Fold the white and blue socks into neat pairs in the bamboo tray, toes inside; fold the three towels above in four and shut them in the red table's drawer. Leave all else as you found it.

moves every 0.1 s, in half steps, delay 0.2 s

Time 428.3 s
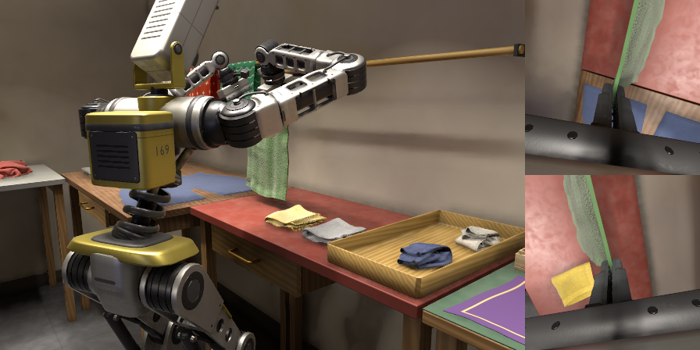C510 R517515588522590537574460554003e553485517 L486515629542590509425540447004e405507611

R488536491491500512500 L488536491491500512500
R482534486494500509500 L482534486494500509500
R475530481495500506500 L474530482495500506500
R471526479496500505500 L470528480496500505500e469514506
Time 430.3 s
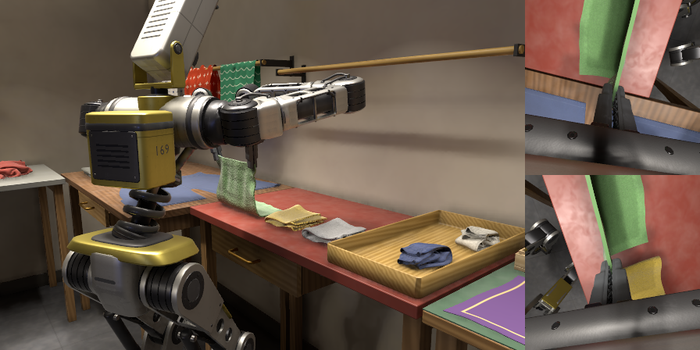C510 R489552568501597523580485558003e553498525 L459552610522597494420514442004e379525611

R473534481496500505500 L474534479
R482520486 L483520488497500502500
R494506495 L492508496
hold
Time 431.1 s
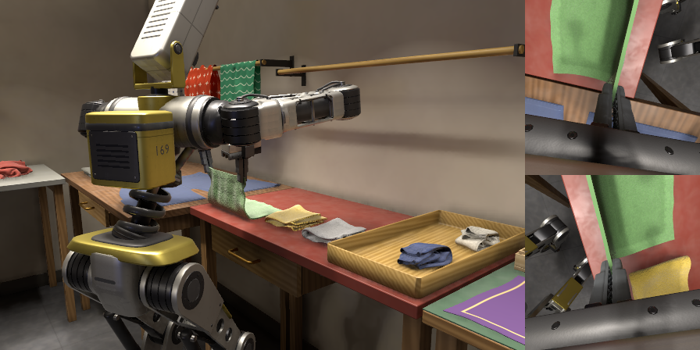C510 R483559564498598520581489558003e552501528 L453559605518598492419510442004e374528609

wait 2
R512500509497500502500 L512500509500500503500
R521500517496500505500 L521498517498500504500
R526500521495500506500 L527498519496500505500
R526500521495500506500 L526500521495500506500
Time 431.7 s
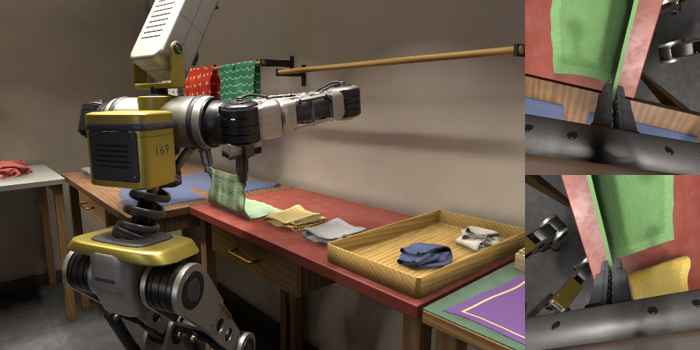C510 R485559565497598519581491558003e553502526 L454559607517598491419509442004e377528610

R530508523496498505500 L527510522495500506500
R535518526496498505500 L531518524496498505500
R536524528496498505500e511510479 L532524526496498505500
R533524527496498508500 L531524524496498505500
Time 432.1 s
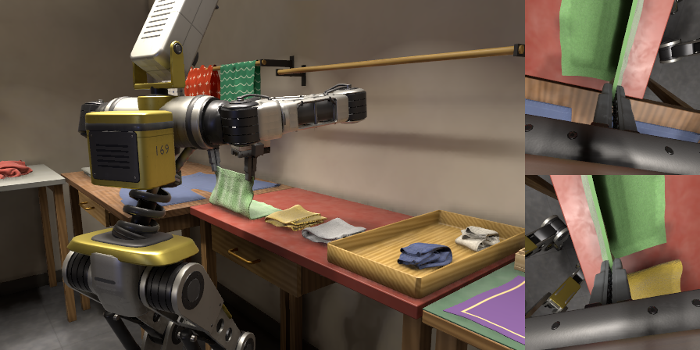C510 R491560569493598516581496559003e556505522 L460560611513598488419503442004e386528611

R532528526495498506500 L528530524495498506500
R531536524495498506500 L528536524495498506500
R531540524495500506500 L528540524496498508500
R528540524496500508500 L527538522496498508500
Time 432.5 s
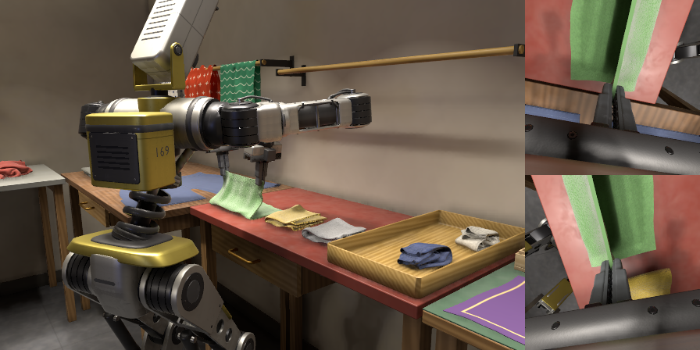C510 R498566575488598513580502560003e557508519 L467566616509598484420498440004e395529610

R522534519495500506500 L521534517496500505500
R515530513496500505500 L515530513497500502500
R511526511498498504500 L511528511498498504500
R513526510498498504500 L513526510498498504500
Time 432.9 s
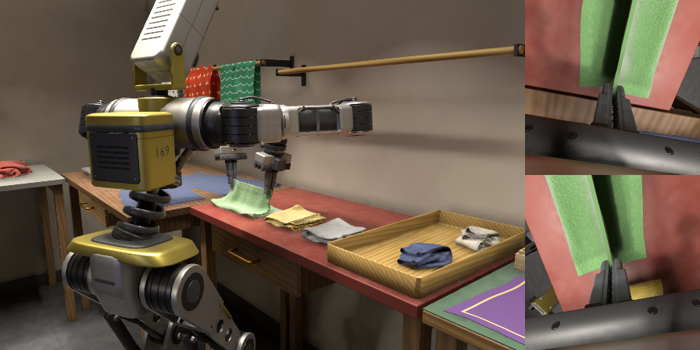C510 R503574580483598509580508560003e557513519 L472574621504598481420492440004e402530609

R514526512498500504500 L513526510498500504500
R513528510497500502500 L511526511497500502500
R512524509497500502500 L512524509
R509522506497500502500 L508522507500498503500
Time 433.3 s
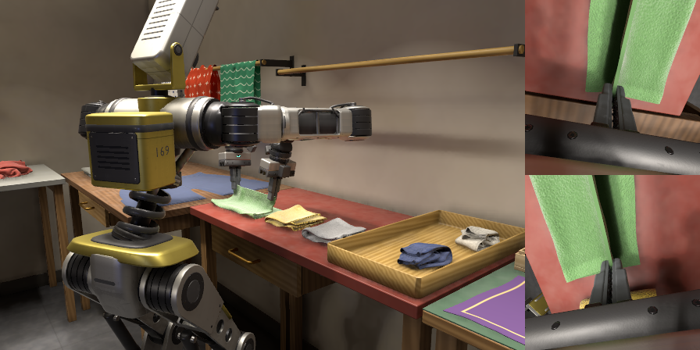C510 R506580582480598507579511560003e557516519 L475580623501598479421488440004e408531607

R506520505 L506522505
R506520505500500503500 L506520505500500503500
L505512504
R503504500
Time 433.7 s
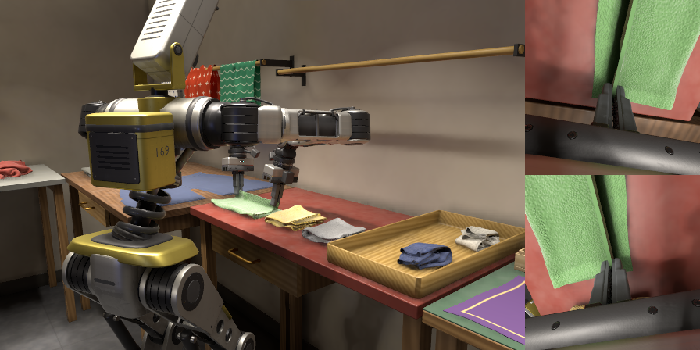C510 R508585584479598506579513560003e557518520 L476585624500598478422487439004e411532606

hold
hold
R503502500499500498510 L501500502499500498505
R505502504499500498515 L505502504500500497513
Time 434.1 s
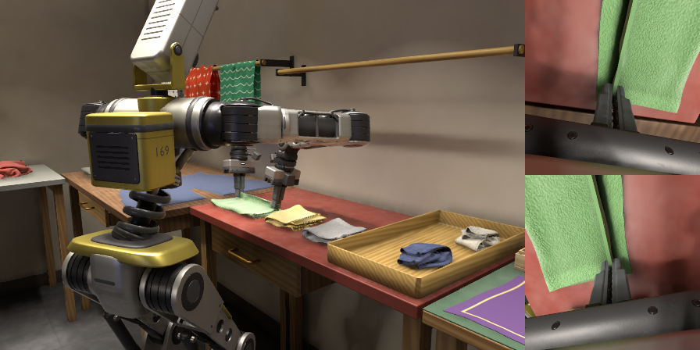C510 R509586584478597506579514560003e557518520 L477586625499598478422486440004e412532606

R505502506 L505502504
R504500505502500499508 L507502502502500499509
R505500504 L505500504
R506500505 L506500505
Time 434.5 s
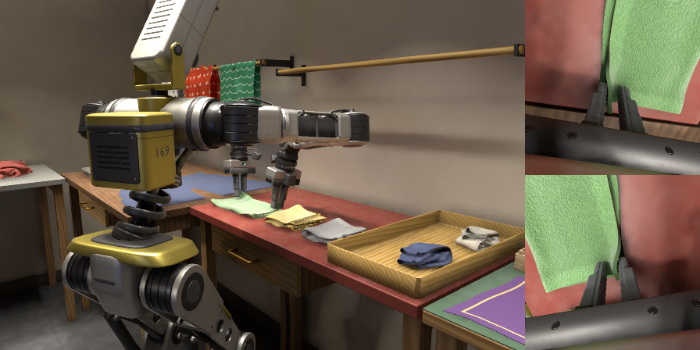C510 R510586585479598506579513560026e556518520 L478586625501598479422487439026e413532606

R510500507502500499500 L510500507502500499500
R512500509e498494504 L513500510
R514500512502500499500e498494504 L514500512502500499500
R514496512503500498500e498496504 L514496512502500496500
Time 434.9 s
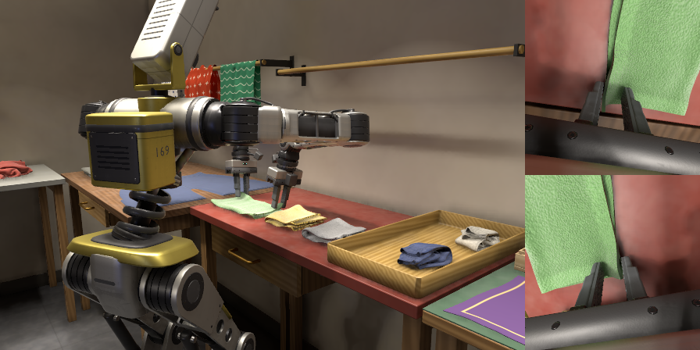C510 R512586586480598507579512560026e556518520 L480586627501598479421488439026e415531605

R508476507505500494500e502488499 L509476508505500494500
R504454502507500490500e505474494 L502454503507500492500
R500464500 L500464500505500494500
R500488500 L500486500
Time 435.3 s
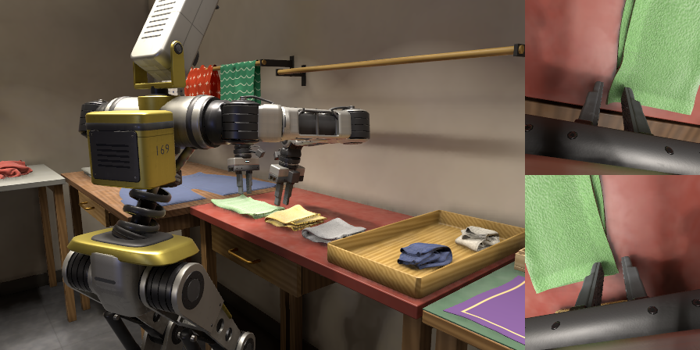C510 R513583588483598509579508561026e556517521 L482583629505598482421492439026e416530605

hold
R500500500
hold
hold
R504494499500484497503 L498496474500484497500
